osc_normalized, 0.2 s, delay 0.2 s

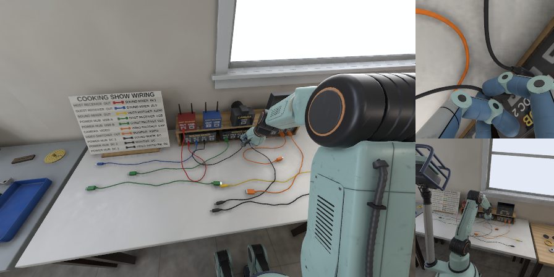R 551 -102 31, 38 0 -92, 92 -1 38, 13, tips 0 27 99, 8 1 130, -8 2 130. Base. Head -8 45. Camera 61 199 596, 70 -10 -71, -14 -99 0

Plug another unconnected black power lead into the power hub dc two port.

[0.000, 0.000, 0.000, 0.000, 0.000, 0.000, 0.99, 0.000, 0.000, 0.000, 0.000, 0.000, 0.000, 0.000, 0.000, 0.000, 0.000, 0.000, 0.000, 0.000, 0.000]
